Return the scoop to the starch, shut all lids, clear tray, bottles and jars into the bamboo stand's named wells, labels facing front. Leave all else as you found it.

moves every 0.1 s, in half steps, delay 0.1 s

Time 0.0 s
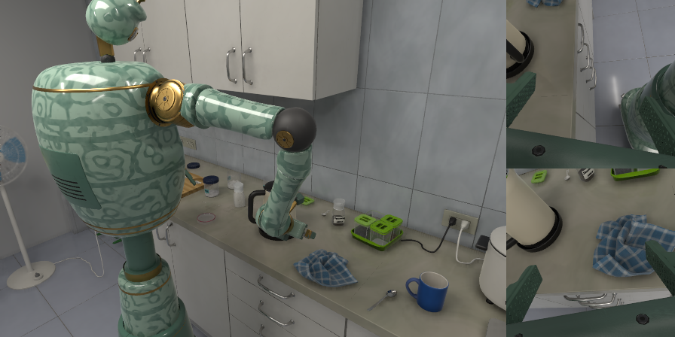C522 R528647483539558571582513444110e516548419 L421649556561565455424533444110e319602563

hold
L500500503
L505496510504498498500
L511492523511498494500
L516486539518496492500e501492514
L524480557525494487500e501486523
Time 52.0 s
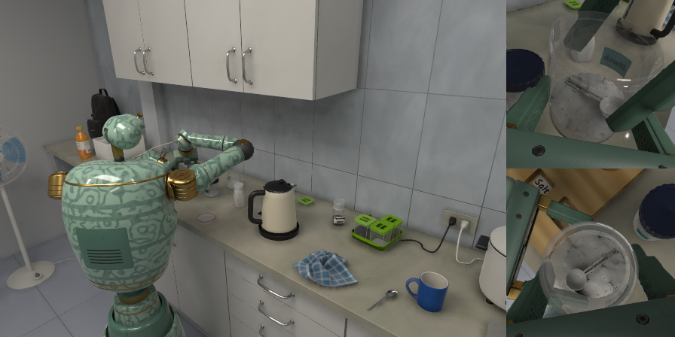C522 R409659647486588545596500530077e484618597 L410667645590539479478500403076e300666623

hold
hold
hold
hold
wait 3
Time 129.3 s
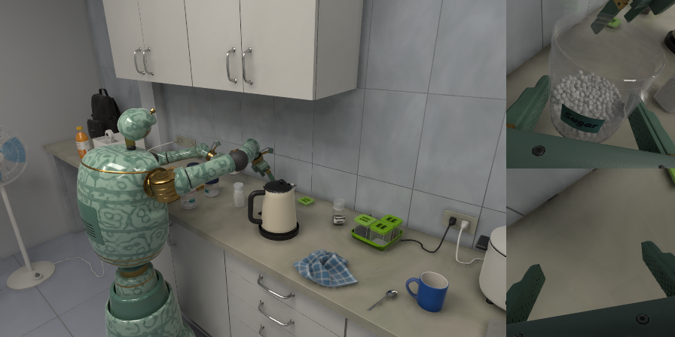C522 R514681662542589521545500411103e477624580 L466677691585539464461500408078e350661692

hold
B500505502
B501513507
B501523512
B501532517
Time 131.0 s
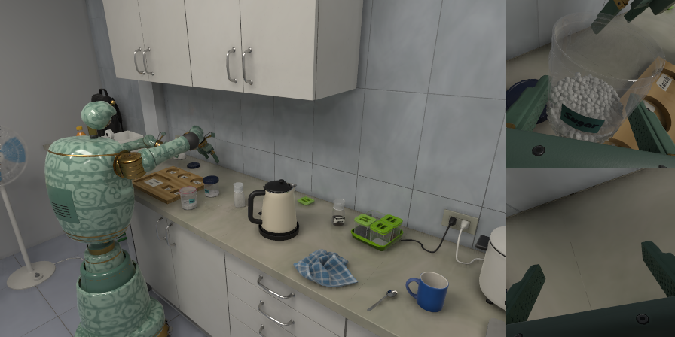C522 R426681747535588531566500425103e412623658 L372678762591539487486500401078e260661733

B501548524
B501540520
B501532516
B501523512
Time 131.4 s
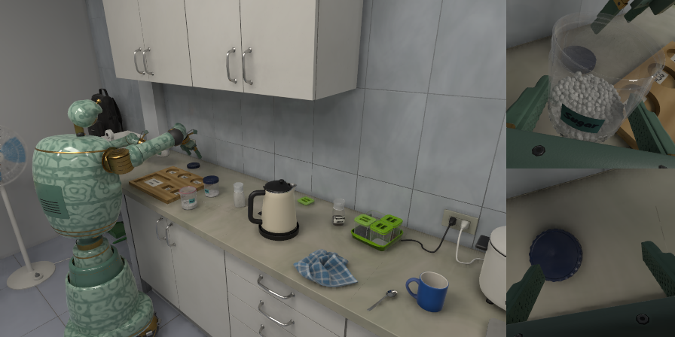C522 R395681767533588533572500431103e387623679 L340678779592539494494500400078e229661741

B501513507
hold
hold
hold
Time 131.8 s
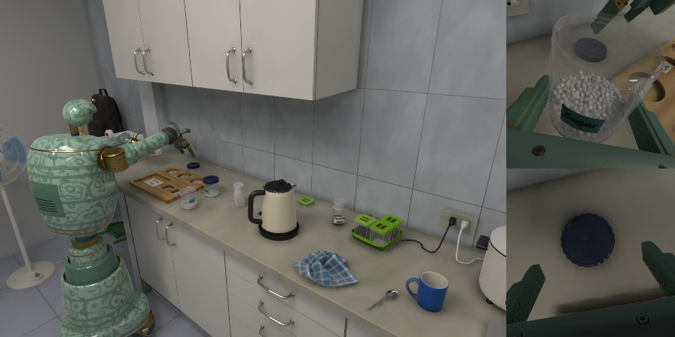C522 R388681772532588534573500432103e383623682 L333678782592539496495500400078e225661742

hold
hold
hold
hold
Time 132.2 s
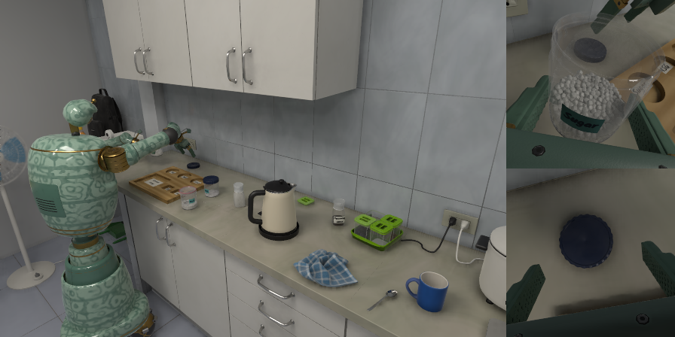C522 R389681772532588534573500432103e383623682 L333677782592539496495500400078e225661742

L518504459500502500500
L537512420500506500500
L545514401500508500500
L544514400500508500500
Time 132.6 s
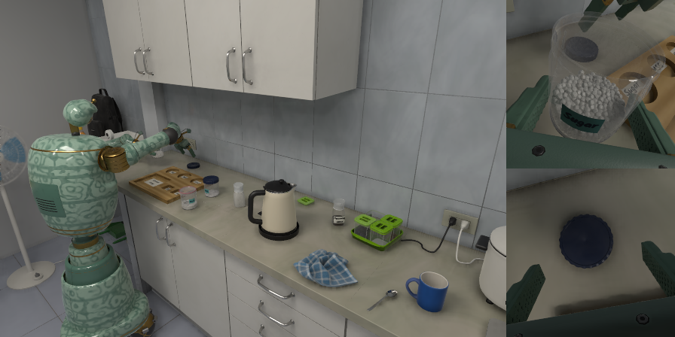C522 R389681772532589534573500432103e383624682 L337679774592539494494500400077e224662741

L543516401500508500500
L543514401500508500500
L544514403500508500500
L544514403500506500500
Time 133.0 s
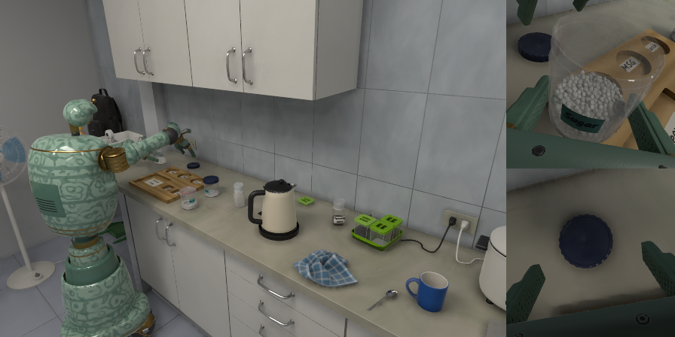C522 R389681771532589534573500432103e383624682 L347683753591539489488500401077e227665740

L544516403500506500500
L543516401500508500500
L541514403500508500500
L544514403500508500500
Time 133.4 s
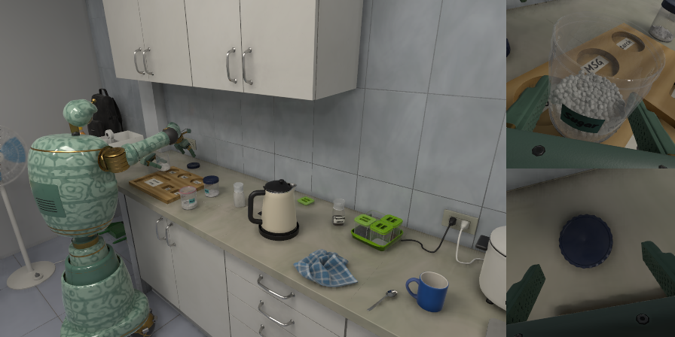C522 R389681771532588534573500432103e383623682 L357687730590540484483500402077e237669737

L544516400500506500500
L540514410499506499500
L524506443
L507502480
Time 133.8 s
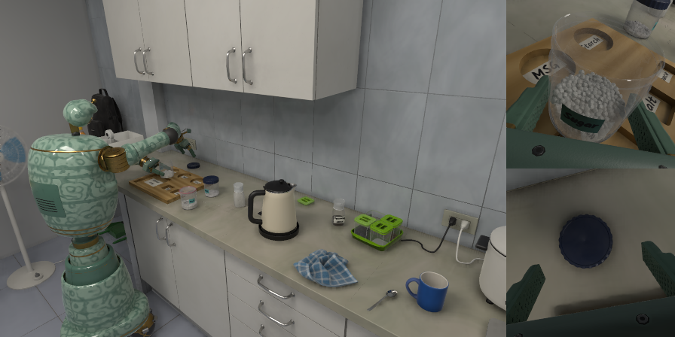C522 R389681771532588534573500432103e383623682 L366690710590539479478500403077e246674731

hold
hold
hold
hold
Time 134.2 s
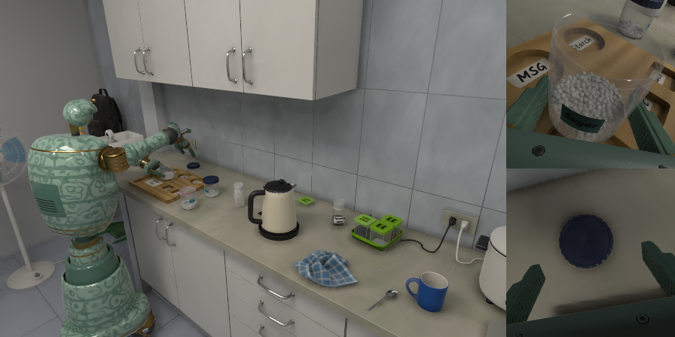C522 R389681771532588534573500432103e383623682 L366690710590539479478500403077e246674731

hold
R502534513
R504570525
R507580528
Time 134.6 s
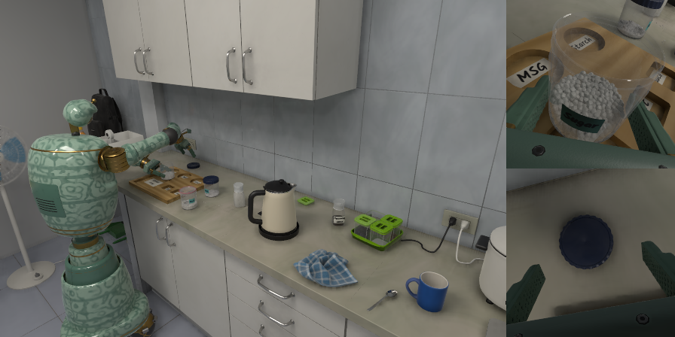C522 R389686773532589534573500432103e381629685 L366690709590539479478500403078e246674731

R513566525501500499495
R515554519
R515548516
R509530511
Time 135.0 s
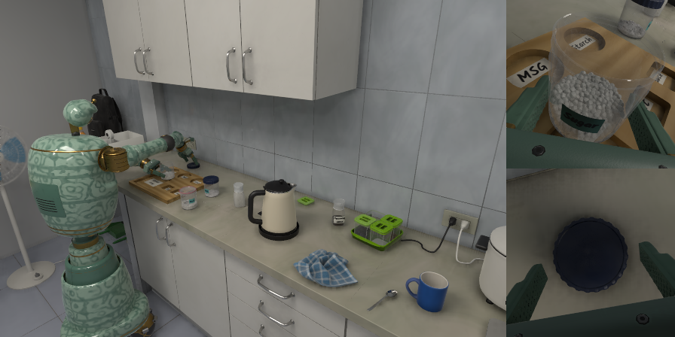C522 R392698778532588534573500432098e376636688 L366690710590539479478500403078e246674731

hold
R500498500
R500498500500500500460
R500500500500500500460
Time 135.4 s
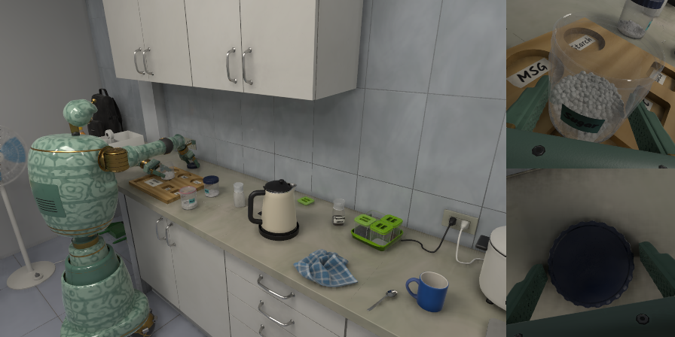C522 R393702779532588534573500432098e373640690 L366690710590539479478500403078e246674731

R499500499500500500460
R499498499500500500490
R499494499500500500490
R500470500500500500490
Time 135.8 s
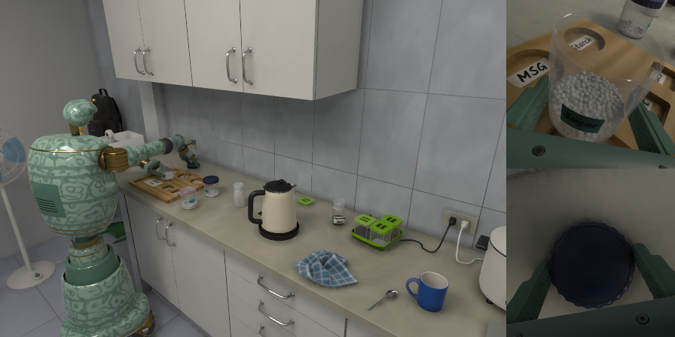C522 R393702780532588534573500432085e373639690 L366690710590539479478500403078e246674731

R500446500
R500456497
R500484497
hold
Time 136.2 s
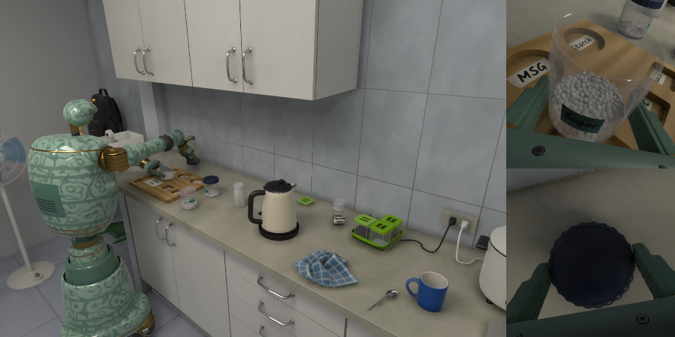C522 R393695779532588534573500432085e374635689 L366690710590539479478500403078e246674731

hold
hold
hold
R499496499
hold
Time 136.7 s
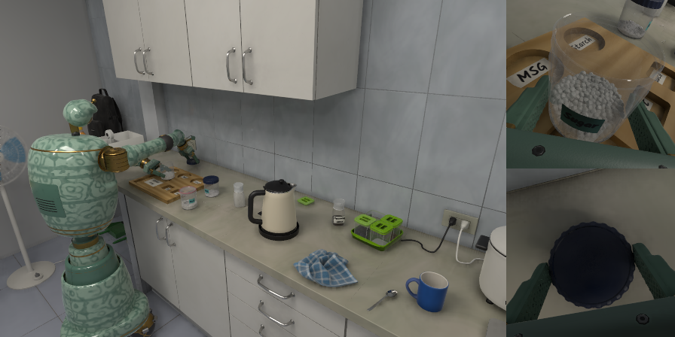C522 R393695780532588534573500432085e374635689 L366690710590539479478500403078e246674731

hold
hold
L459498480
L418498459
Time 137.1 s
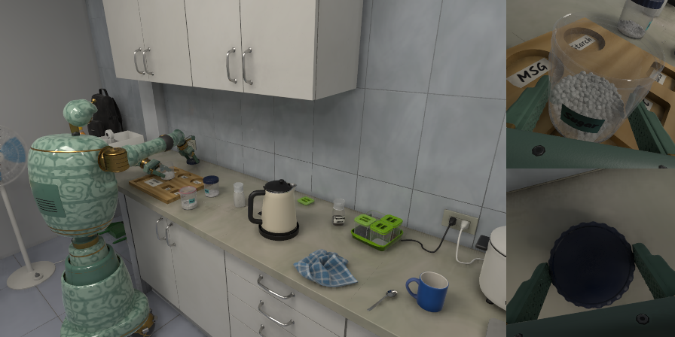C522 R393695779532588534573500432085e374635689 L366690709590539479478500403078e246674731

L399498450501500499500
R497496500 L409498451
L444500469
L479498487
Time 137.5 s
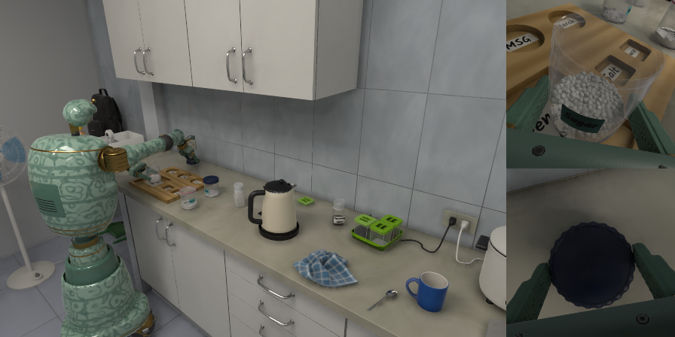C522 R393695780532588534573500432085e374635689 L347690700590539480478500402077e231681730

hold
hold
hold
hold
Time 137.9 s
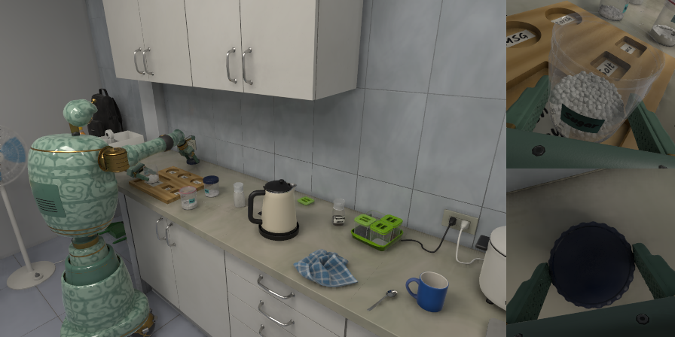C522 R393695780532588534573500432085e374635689 L346690699590539479478500403077e228682730

hold
B501502500
B504510500
B509523499
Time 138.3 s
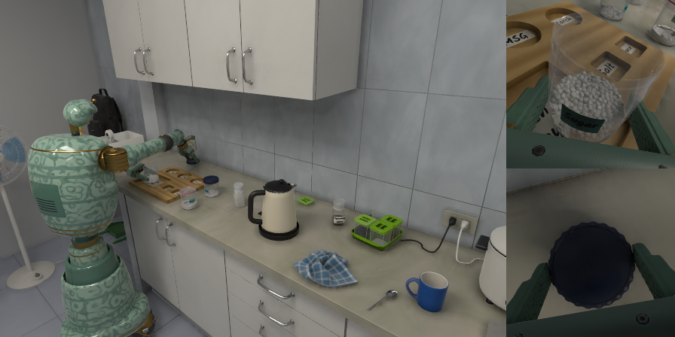C522 R393695780532588534573500432085e374635690 L346690700590539480478500403078e228682730

B514536499
B516543499
B516542499
B514535499
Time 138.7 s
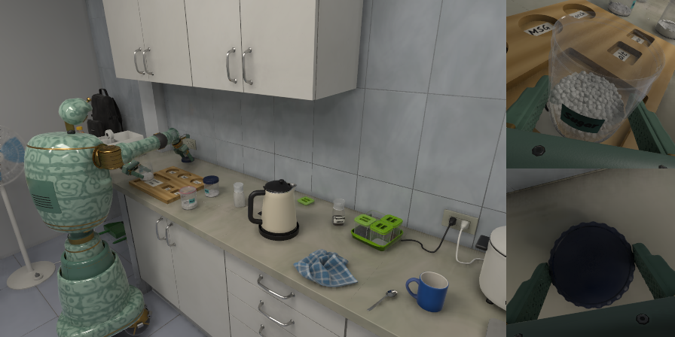C522 R381695791532588534573500432085e364635699 L333690711590539479478500403078e218682740

B509523499
L503500497
hold
hold
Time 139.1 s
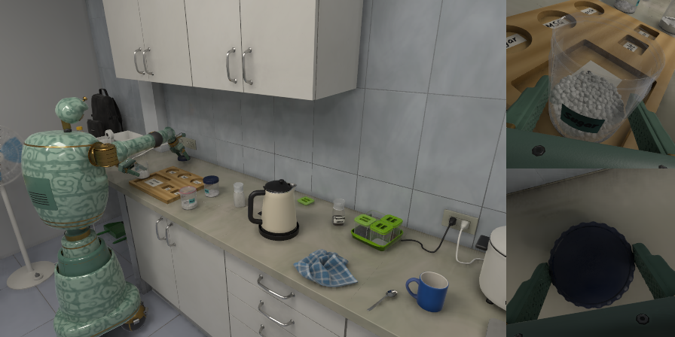C522 R375695797532588534573500431085e356635707 L328690717590539479477500403078e210682748

hold
R496500502
hold
hold
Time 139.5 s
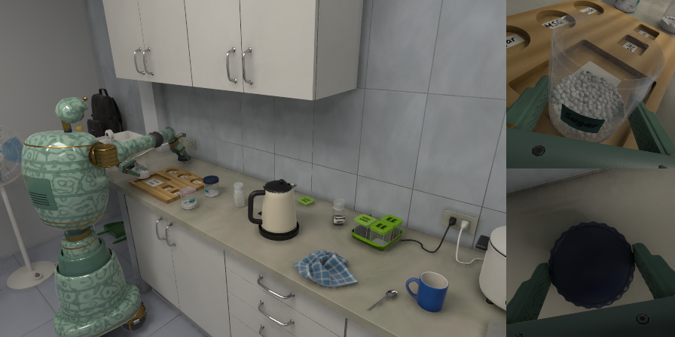C522 R375695797532588534573500431085e356635706 L328690717590539479477500403078e210682748

hold
hold
R462498482
R426498466
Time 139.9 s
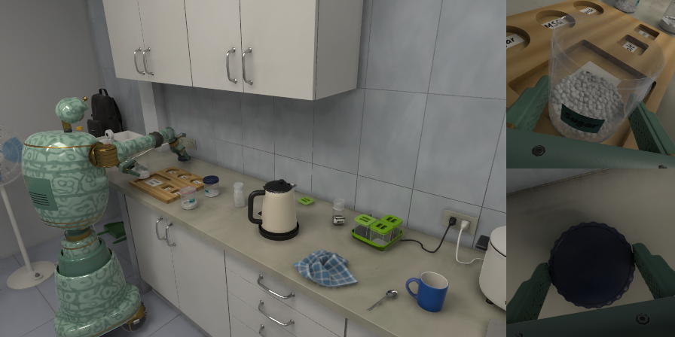C522 R375695796532588534573500431085e356635706 L328690717590539479477500403078e210682748

R410498457
R408500458
R410502460
R407500460
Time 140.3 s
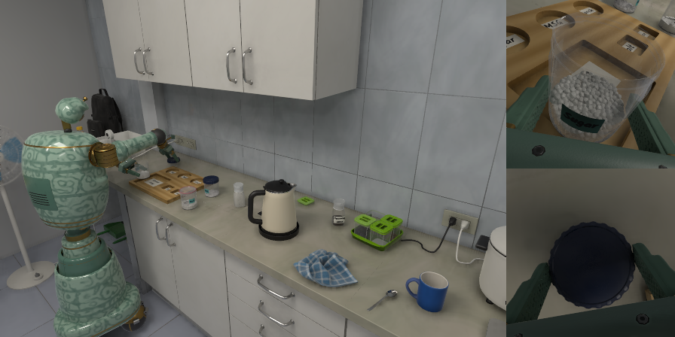C522 R356695788532588534573500431085e361630703 L328690717590539479477500403078e210682748

R407500457
R408500458
R408500458500498500500
R414500461
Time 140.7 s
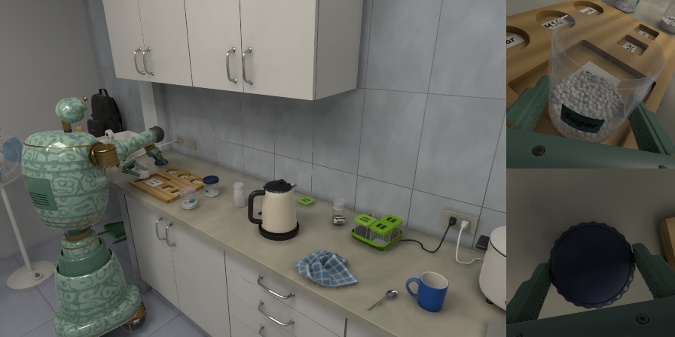C522 R334695778532588534573500432085e358626704 L328690717590539479477500403078e210682748

R446500476
R480500490
hold
hold
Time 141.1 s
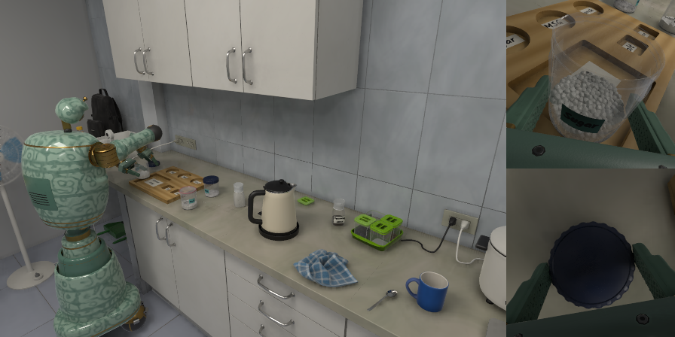C522 R327695775532588534573500432085e356625706 L328690717590539479477500403078e210682748

R500498500
hold
hold
R500498500
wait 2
R500512500
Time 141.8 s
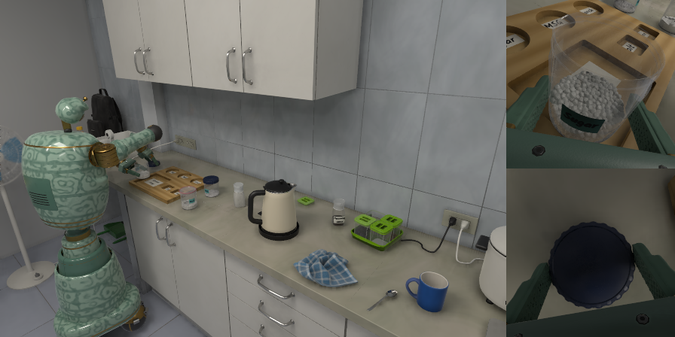C522 R328695775532588534573500432085e356625706 L328690717590539479477500403078e210682748

R500526500
R499534499
R499530499500500500513
R499518499
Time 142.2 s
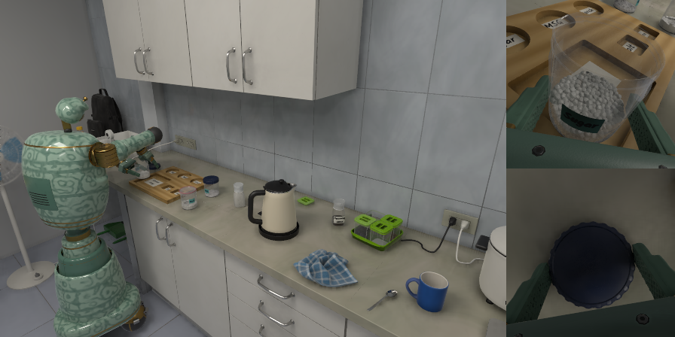C522 R327702776532588534573500432085e356629707 L328690717590539479477500403078e210682748

hold
hold
R501498499499500501500
R500500497491500510500
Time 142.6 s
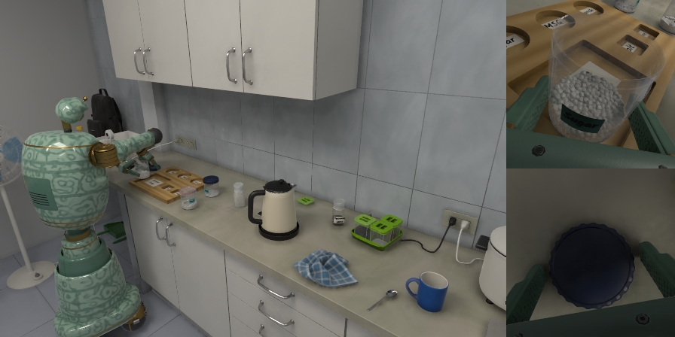C522 R328702776532589534573500432098e356630707 L328690716590539479477500403078e210682748

R499500499481500518500
R499500499477500523500
R500500497476500521500
R498500496476502521500
